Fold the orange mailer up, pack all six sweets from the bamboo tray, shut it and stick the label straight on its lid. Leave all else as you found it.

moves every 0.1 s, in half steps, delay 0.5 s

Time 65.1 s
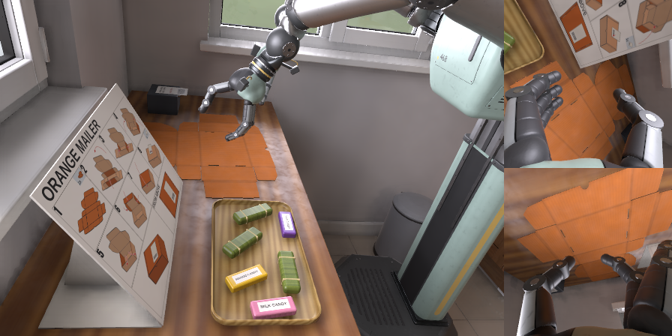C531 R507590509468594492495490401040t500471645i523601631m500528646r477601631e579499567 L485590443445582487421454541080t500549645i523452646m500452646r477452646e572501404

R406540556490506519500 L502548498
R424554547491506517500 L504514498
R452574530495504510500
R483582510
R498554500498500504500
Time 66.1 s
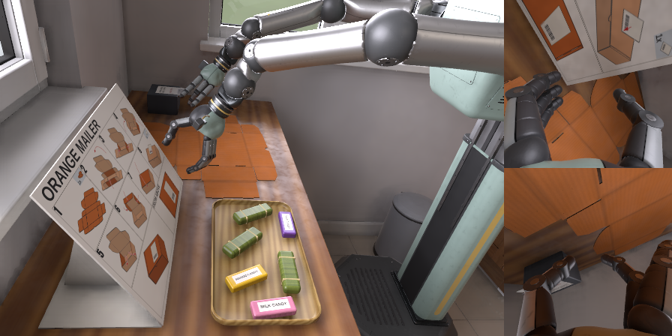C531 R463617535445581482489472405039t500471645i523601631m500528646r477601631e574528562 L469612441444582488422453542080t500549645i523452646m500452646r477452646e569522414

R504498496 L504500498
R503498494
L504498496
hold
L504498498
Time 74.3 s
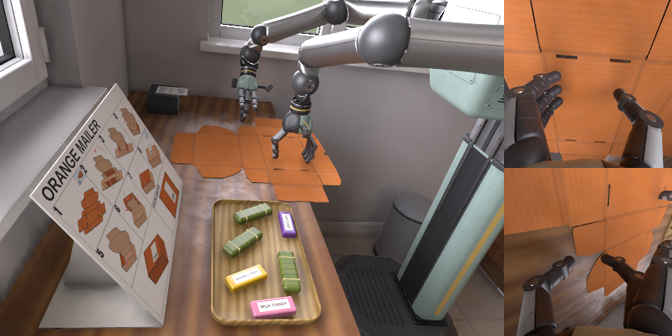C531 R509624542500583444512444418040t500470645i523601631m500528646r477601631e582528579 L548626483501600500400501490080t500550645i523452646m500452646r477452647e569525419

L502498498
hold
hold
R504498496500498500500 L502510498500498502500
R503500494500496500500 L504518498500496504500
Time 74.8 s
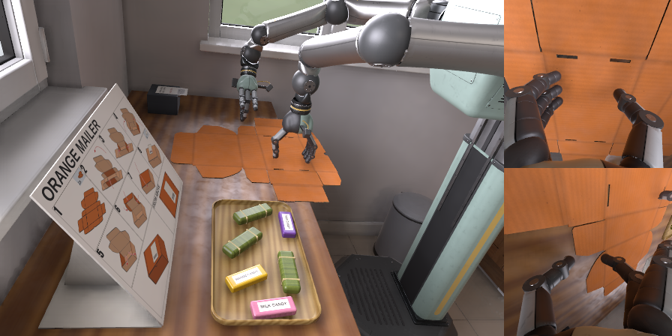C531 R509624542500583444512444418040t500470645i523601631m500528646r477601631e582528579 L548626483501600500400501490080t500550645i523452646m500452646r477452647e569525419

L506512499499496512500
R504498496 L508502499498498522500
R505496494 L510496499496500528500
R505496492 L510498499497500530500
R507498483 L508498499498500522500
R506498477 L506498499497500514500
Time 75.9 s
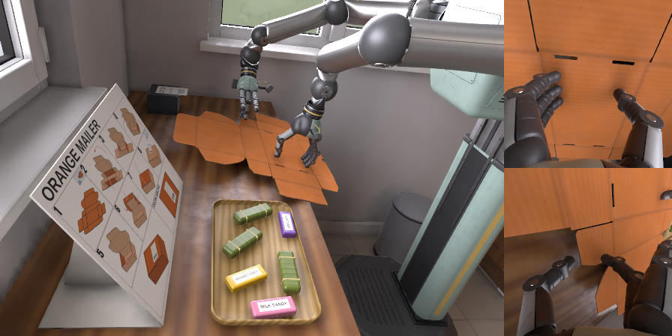C531 R510624539501583444513444418040t500470645i523601631m500528646r477601631e582528579 L549628483477597498403477489080t500550645i523452646m500452646r477452646e569525420

Lm500501501
R504496498t500501500m500499500 L500500498500500500500
R505490494504500502500t500504500m500496500 L498502496501500494500
R507484489508500501500 L498502496501500486500
R511484483512500501500t500499500m500496500 L496502496502500480500m500501500
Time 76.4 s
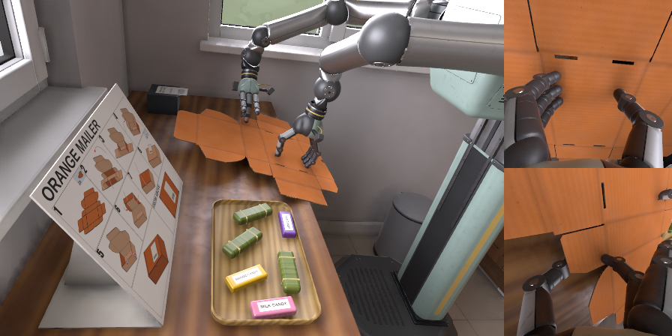C531 R511625535501583444513444418040t500470645i523601631m500528646r477601631e582528579 L550628483475597497404475489080t500550645i523452646m500452646r477452646e569525420

R512488481514500501500m500496500 L494504497504500476500
R514486479518500500500t500498500m500496500 L494506497506500473500
R516484477522502498500m500496500 L496510496506500473500
R518486474524502498500m500496500 L500514498
R516490475528502498500m500496500 L502520498
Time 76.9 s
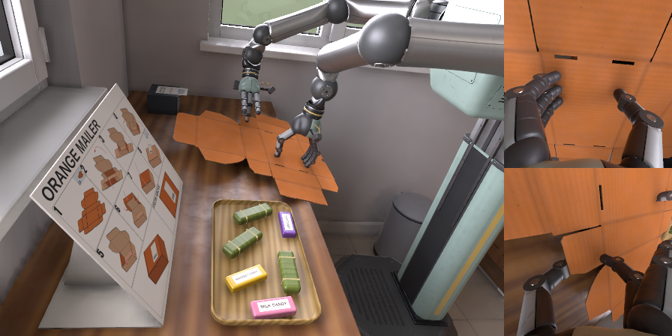C531 R511623534500585447513447416035t500472645i523601631m500525646r477601631e582526580 L549628483483598498402483489080t500550645i523452646m500452647r477452646e569525419

R514490475530502497500m500496500
R512492475532500499500m500496500
R510494477530500499500m500496500e475474448
R508496479528500498500m500496500 Li500501501
R505496484520500498500m500496500 L504520498
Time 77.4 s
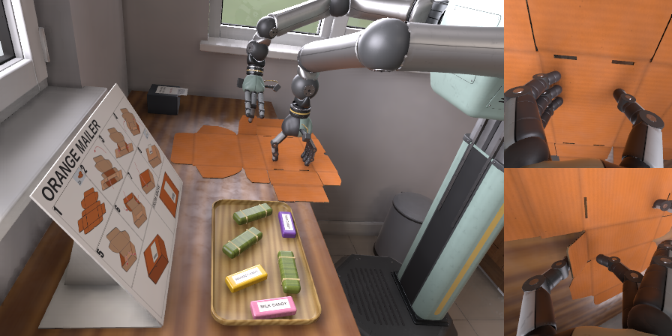C531 R515620528500593464512465407033t500469645i523601631m500519646r477601631e580519577 L548629483501600501401501488080t500550645i523452646m500452646r477452646e569527419

R503498488512500501500m500496500 Lt500500501m500502501
Rm500496500
R502498498502500500500m500496500
Rm500496500 Li500501501
Rm500496500
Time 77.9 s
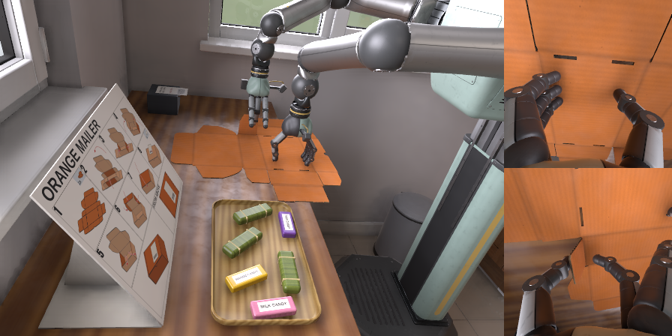C531 R518619523501600491512491401027t500469645i523601631m500514646r477601631e575514564 L548629483501600501401501488080t500549644i523451646m500451646r477452646e569527419

Rm500496500
Rt500502500m500497499
R498500498t500511497i500499500m500486493r500499500 Li500502501
Rt500521494i500497503m500475484r500497503 Lt500501501m500503500
Rt500527490i500494505m500468477r500494505
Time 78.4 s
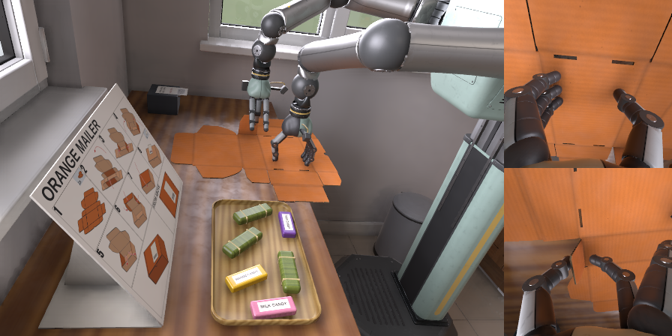C531 R518618522501600495512495401022t500469645i523601631m500509646r477601631e574514563 L548629483501600501401501488080t500549645i523452646m500452647r477452646e569527419

Ri500494505m500478483r500494505
Rt500522491i500493505m500477484r500493505 Li500502502
hold
R508496495504500500500i500496503r500496503 Lm500502501
R523494488508500501500
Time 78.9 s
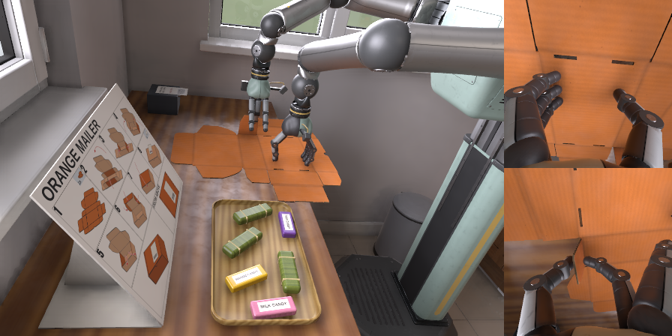C531 R518619522501600495512494401000t500478643i523598633m500493639r477598633e574514563 L548629483501600501401501488080t500550645i523452646m500452647r477452646e569527419

R535496489510500501500t500522491i500501499r500501499 Li500502501m500499500
R542498496 Lm500498500
R544504502
R545508504i500497501m500476482r500497501 Lt500502500
R543516504i500496502r500496502
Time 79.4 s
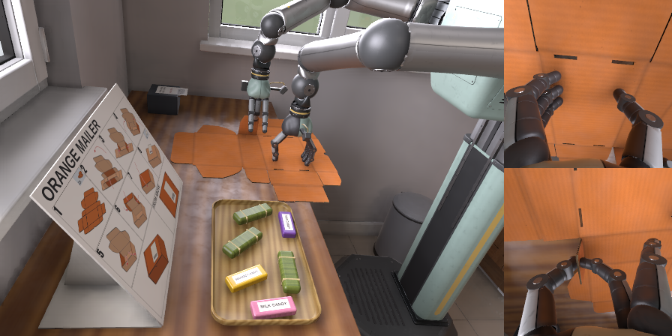C531 R519618522500600497512497401000t500479643i523588641m500493640r477588641e574513563 L548629483501600500401501488078t500549645i523452647m500454647r477452646e569527420

R543526504i500495503r500495503 Lt500503500
R539534505i500494503m500476481r500494503
R535540505 Lt500503500i500503500
R529544506 Lt500503500m500499499
R518546504i500497501m500476482r500497501 Lt500503500
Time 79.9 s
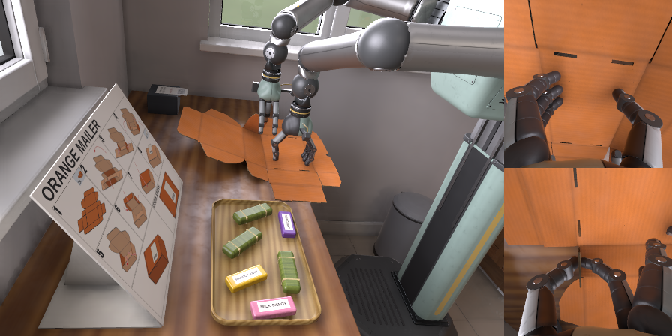C531 R528618521499600500512500401000t500479643i523587641m500493641r477587641e576512568 L548629483501600500401501490078t500548645i523451647m500452647r477452646e569527420

R510542505e498516498
R504534504e498512498 Li500502501m500498500
R500524500
R498518500 Lm500500501
R496512500 Li500502502
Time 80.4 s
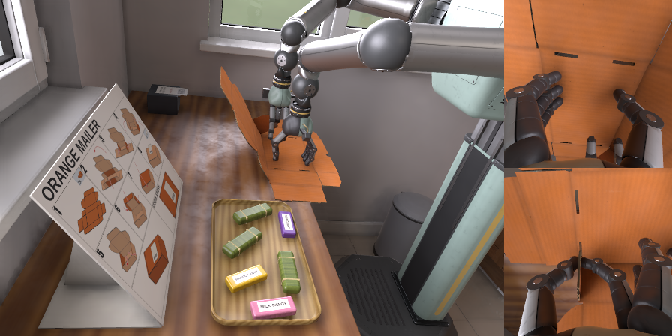C531 R537624522499600501512501401000t500479643i523580644m500493640r477580644e578516572 L549629484501600501401501490079t500550645i523452646m500453646r477452646e569528420

Lt500502501
R496508500 Li500501502
Lm500501500
hold
hold
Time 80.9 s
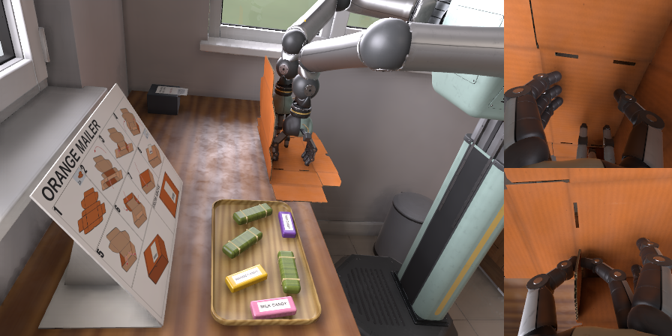C531 R539629523500600501511501401000t500479643i523578645m500493640r477578645e577517571 L548629484501600501401501488081t500550645i523453646m500451646r477452646e569527420

R496500502498504500500 Lt500501500
R498496502502506500500
R498498500514504499500
R500502496524502500500 Li500501501
R500506496520500502500 Li500501501
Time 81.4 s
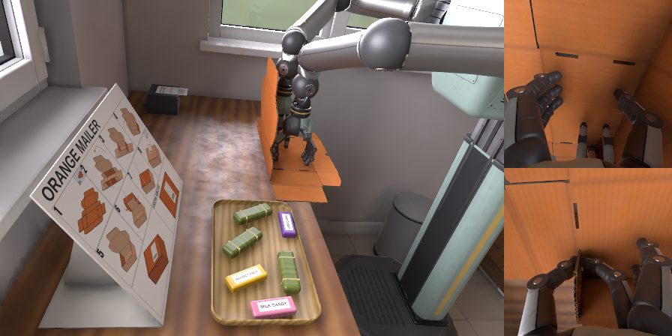C531 R539629523500600500512500401000t500479643i523578645m500493640r477578645e577517571 L548629484501600501401501488080t500550645i523453647m500452647r477452646e569527420

R500510498514500501500
Lt500502501
Lt500502501
hold
R500510500
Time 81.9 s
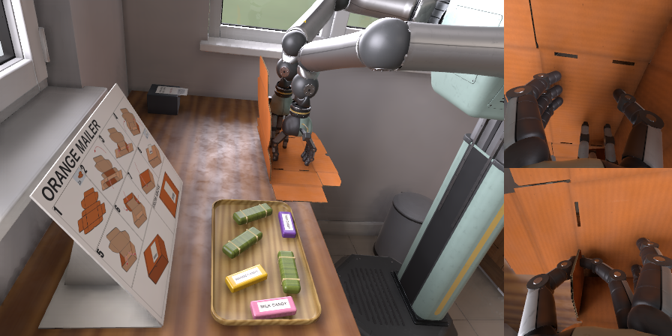C531 R538628523498599513509513401000t500479643i523578645m500493640r477578645e574516564 L548629483501600501401501488079t500549645i523452647m500452647r477452646e569527420

L501516490502502502500
R502512500 L505490469505504516500
R504514502 L509464443509506529500t500502500i500500501
L511458419509506531500t500499499
Re495510486 L510470401504504528500i500500499e514468388
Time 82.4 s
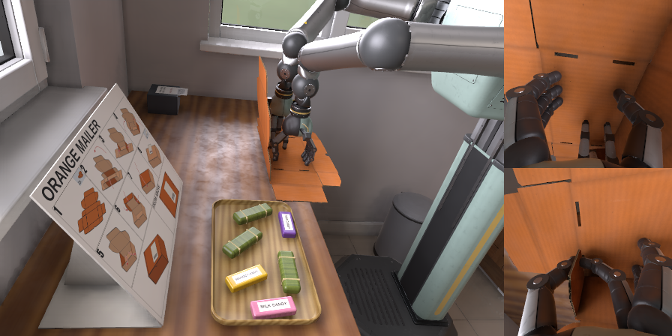C531 R538628523499599514509514401000t500479643i523579644m500493640r477579644e574516563 L548629484501600501401501488080t500549645i523452647m500452647r477452646e569527420

R504514500 L507488393502502522500e523480394
L501496394502500518500e529490395
L480500409501500516500
L458500431501502514500i500499500
L443502469501502510500
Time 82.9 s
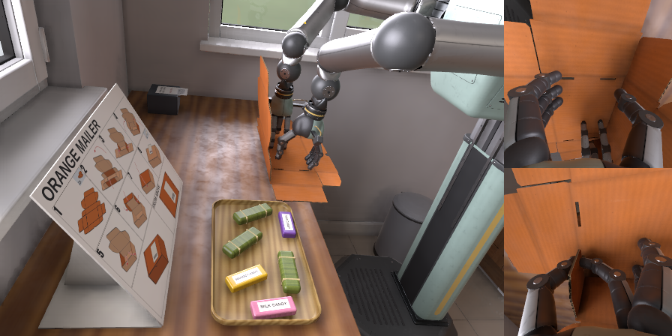C531 R538628523499599513508514401000t500479643i523579644m500493640r477579644e574516564 L550622467480598505402480492080t500550645i523452647m500452647r477452646e571521397

L438502505501500506500
L467500537
L500500552
L534500543498500498500
L555500527497500494500e487496531
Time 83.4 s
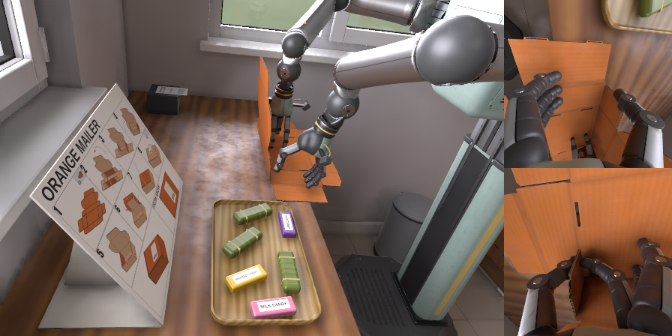C531 R538628523499599513508513401000t500479643i523579644m500493640r477579644e574516564 L542622446466594507406467492080t500550645i523452647m500452647r477452646e578520376

L559500529499498492500
L553500538497498494500
L546502550497500494500
L535502559497500494500t500498501
L521504562496498496500
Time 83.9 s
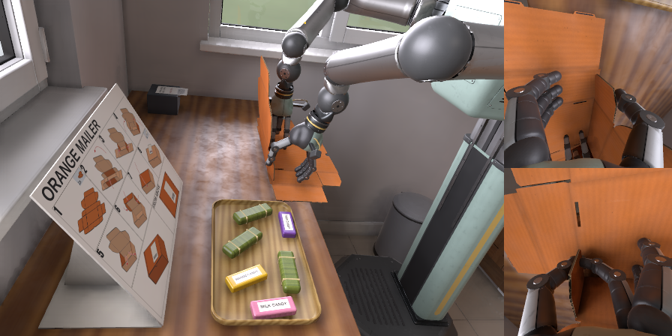C531 R538628523499599513508513401000t500479643i523579644m500493640r477579644e574516564 L544622456467594506406468492081t500551645i523452647m500452647r477452646e574520386

L517502561496498500500
L545490552493498507500e492480593
L580482539489498515500e500442622
L601484527490498523500e515430647
L600494515494498527500e527468646
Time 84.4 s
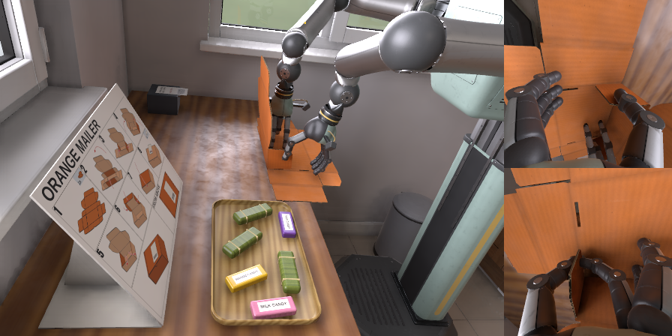C531 R538628523499599513508513401000t500479643i523579644m500493640r477579644e574517564 L554623470472596503404472492080t500550645i523452647m500452647r477452646e570522402

L581516507496500524500t500501500e529510622
L554536503498500520500e529540600
L520546500499498514500
L490542499
L470518497
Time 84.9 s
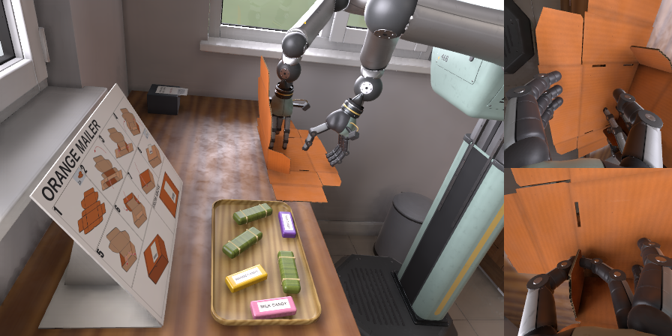C531 R538628523499599513508513401000t500479643i523580644m500493640r477579644e574517564 L574620480456590496410456493079t500549645i523452647m500452647r477452646e572511435

L461488495
L469464495501502494500
L478452496501502490500
L472450496501500484500i500501500
L462456497502498478500i500502500r500503500
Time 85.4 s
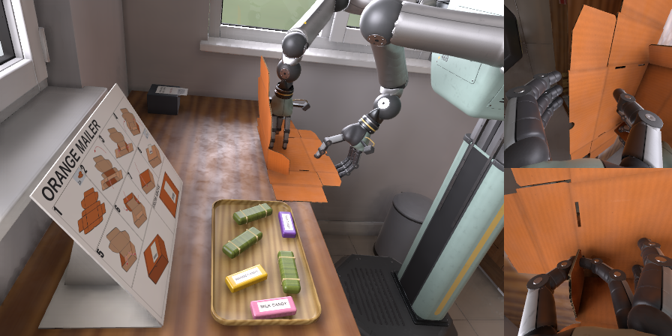C531 R538628523499599513508513401000t500479643i523580644m500493640r477580644e574517564 L577629481447585495416447493080t500549645i523452647m500452647r477452646e575520448

L451464496504500476500m500503500
L444472497504500476500i500503500r500504500
L439480495504500478500m500504500r500505500
L441490495504500480500i500504500e498494454
L441500495503500484500m500505501r500506501
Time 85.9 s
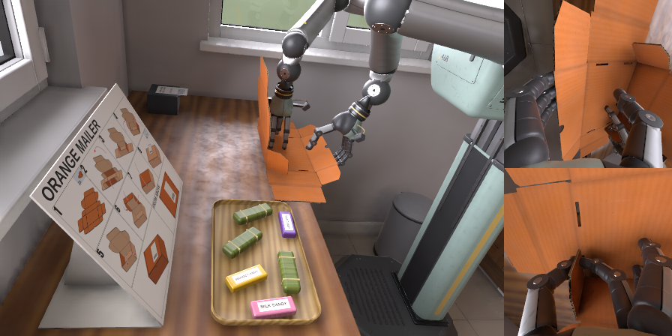C531 R538628523499599513508513401000t500479643i523580644m500493640r477580644e574517564 L569618479458591496410458493082t500550645i523450647m500450646r477449646e571510432

L439508495501498488500i500504500r500506501
L443518495501498492500r500506501
L451524494501500494500m500504500
L469516495
hold
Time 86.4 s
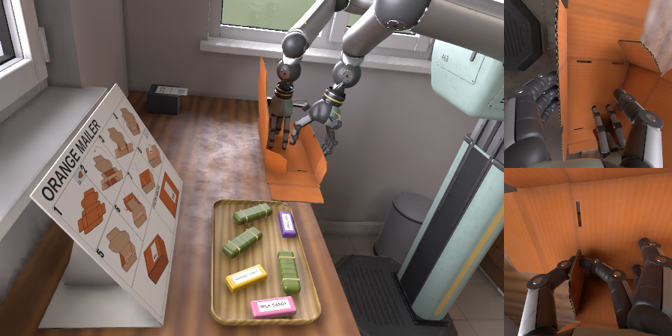C531 R538628523498599513507513401000t500479643i523580644m500493640r477580644e574517564 L555615478477597498403477493081t500550645i523451646m500451646r477450646e570507417

Lr500505500
hold
L504502496
L533508489503500506500
L565516480503502510500i500501500
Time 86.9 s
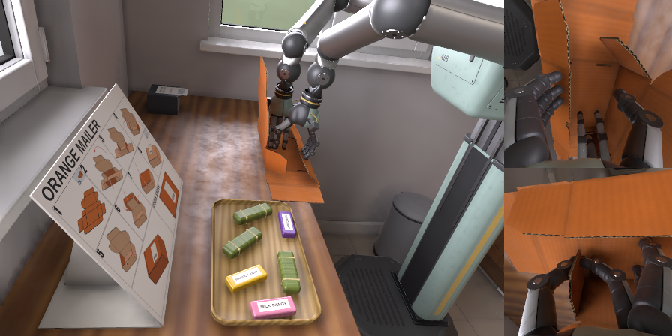C531 R538628523499599513507513401000t500479643i523581644m500493640r477580644e574517564 L546619478483599499402483492080t500550645i523453646m500452647r477452647e570511416

L580520469503504510500i500499500m500501500r500502500
L570518456505504510500i500498500m500499500r500501500e501506466
L546512434507504507500m500498500r500499500e506496431
L517506414506504503500r500497500
L498504410506502501500m500498500r500496500
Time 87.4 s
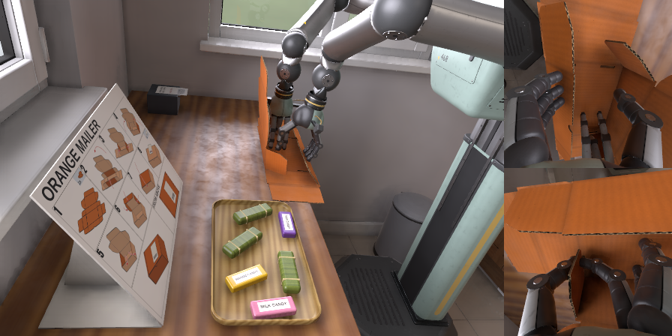C531 R538628523499599513507513401000t500479643i523581643m500493640r477580644e574517564 L553620476479598500402479492078t500550645i523454646m500455647r477455647e570511413

L485502419
L462500451502500496500
L442498485501502492500
L437494515501504492500
L445494537499508492500r500502500e489496533
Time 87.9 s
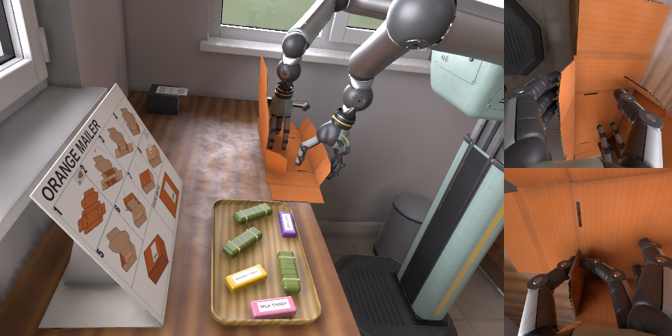C531 R538628523499599513507513401000t500479643i523581643m500493640r477580644e574517564 L562623457474596506404474494079t500550645i523453646m500453647r477454647e572511393

L463496555499514492500r500503500e483496558
L480496570501516492500
L490498569501518494500r500503500
L492498565502520496500
L489500561502520498500t500500499
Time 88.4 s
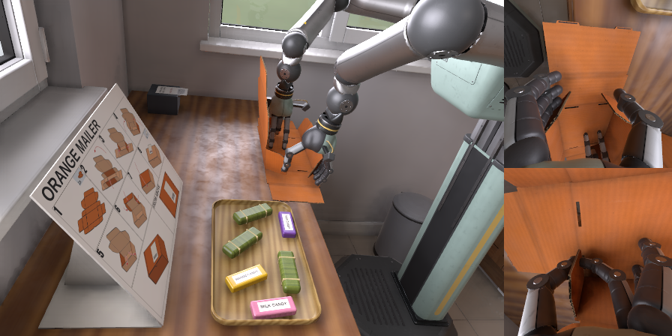C531 R538628523499599513507513401000t500479643i523580644m500493640r477579644e574517564 L549623455480598508402480498080t500550645i523452646m500453647r477450646e574511388

L491500555504518498500
L495500535502512498500
L501498510498504500500r500499501
L518498500496500502500t500502500
L532500497498500504500
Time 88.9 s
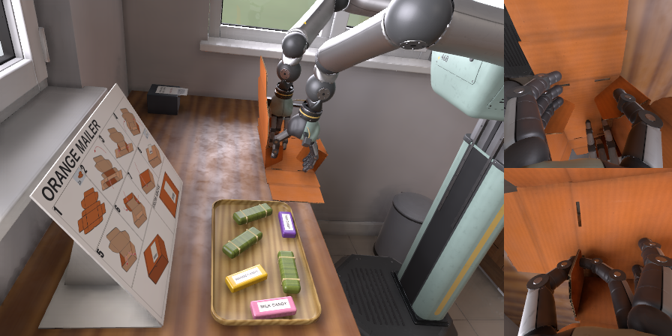C531 R538628523499599513507513401000t500479643i523580644m500493640r477579644e574517564 L545622472487599511402486515079t500549645i523452646m500453647r477453646e570512403

L532502495501500506500r500498500
L521502484500496504500
L506502453502484502500r500497499e506494455
L497500422506470501500
L498498410512460501500r500497499
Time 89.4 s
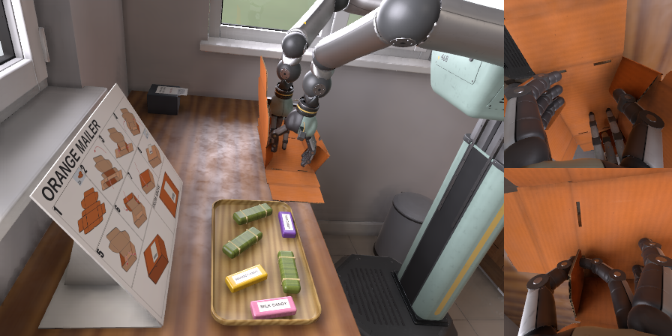C531 R538628523499599513507513401000t500479643i523581644m500493640r477580644e574517564 L547622477487599511403485520079t500549645i523452646m500453647r477454647e570512407

L506496411514452499500r500499500
L518496426516446497500
L527496441519442492500t500499500r500501500e533512419
L528496453523442486500
L529496459525442482500
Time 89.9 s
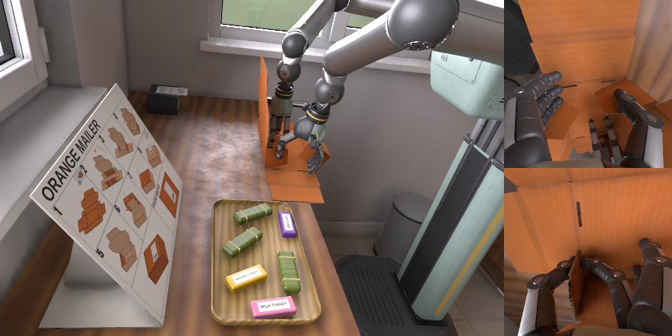C531 R538628523499599513507513401000t500479643i523581643m500493640r477580644e574517564 L549622463482598513402482499080t500550645i523452646m500453647r477451646e573512391

L531500463524442480500
L529502465524442480500
L531502463526442478500
L531500465526442478500e558520433
L531500465524444480500e561516443
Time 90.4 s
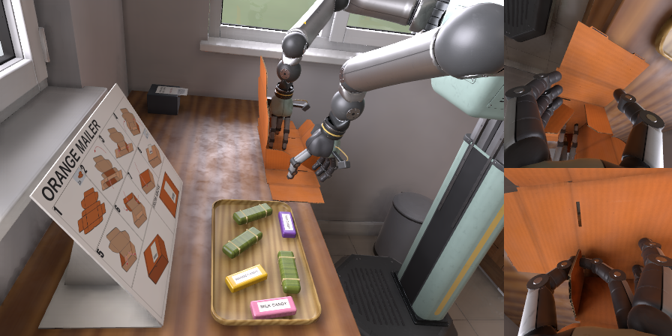C531 R538628523498599513507513401000t500479643i523580644m500493640r477580644e574516564 L556621447482596522416497446079t500550645i523452646m500453647r477452646e583516367

L529500467525448482500e565516444
Re492504481 L517500483515468489500e539512469
L505500494
hold
hold
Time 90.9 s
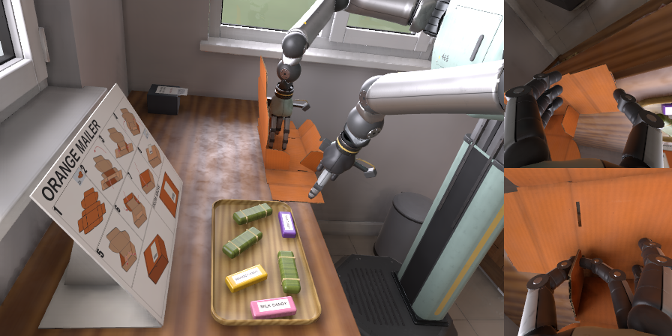C531 R538628523499599513507513401000t500479643i523580644m500493640r477580644e574517564 L565622438485592536460527413079t500549645i523452646m500453647r477452646e599522349

L500498502500500500500
hold
L500514504504496498500
L499544506513486493500
L497552516515484491500
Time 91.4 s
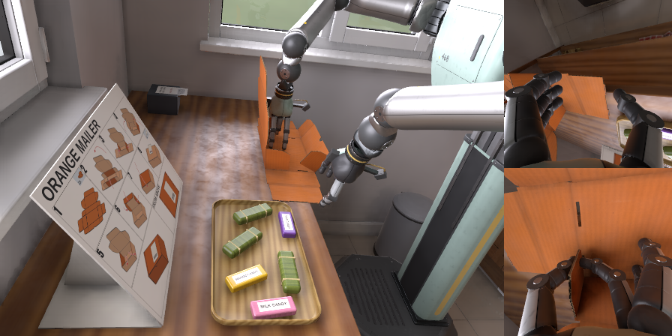C531 R538628523499599513507513401000t500479643i523580644m500493640r477579644e574516564 L567622435484590540474535410079t500549645i523452646m500453647r477452646e605524344

L497532532509488493500
L497502536
L500476526
L502458518500504504500
L503452514499508510500e496470500
L507452515493516515500e490470505
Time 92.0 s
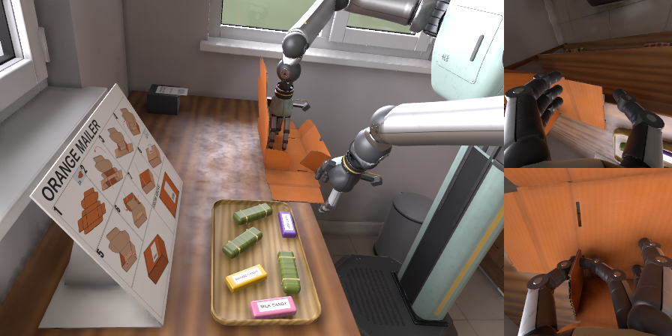C531 R538628523499599513507513401000t500479643i523580644m500493640r477579644e574516564 L566630438485588545484543411079t500549645i523452646m500453647r477452646e603530346

L510458519488526521500
L514468521484532525500
L516474523482536530500t500499501
L516482525479540532500
L516486525476542530500
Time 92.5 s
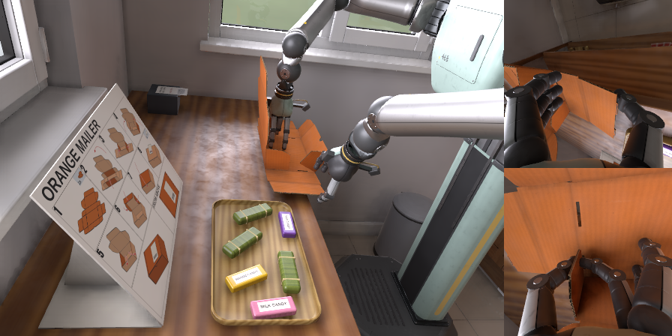C531 R538628523499599513507513401000t500479643i523580644m500493640r477579644e574516564 L566621444483587546480542412080t500550645i523452646m500453647r477452646e601525347

L514488525474542528500e454482546
L514492527472542528500t500497500e447480559
L512496527470540529500e442478573
R506516503502498500500 L512498525468540527500t500497500e445478583
R506518503500498500500 L510498527468538525500e438476602
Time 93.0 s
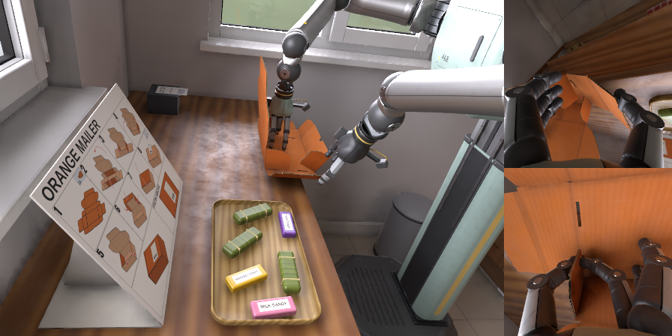C531 R538628523499599513507513401000t500479643i523580644m500493640r477579644e574516564 L570614448474589538444518419081t500551645i523452646m500453647r477452646e595521353

R508518503500498498500 L507498536466534525500e435470634
L502500548468522519500e440482660
R506516503 L498502564469508515500
L488500567473502510500e472496663
L475498556478498504500e491506601
